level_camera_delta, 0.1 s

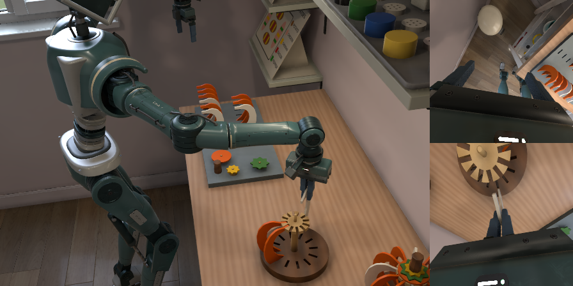R 188 899 970, 0 100 0, -89 0 45, 5. L -175 796 1868, 0 100 0, 52 0 -86, 110. Base. Camera 1902, -4 59 81, 100 7 0

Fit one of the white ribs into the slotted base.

R502502497499502500495 L500500500 B500500500
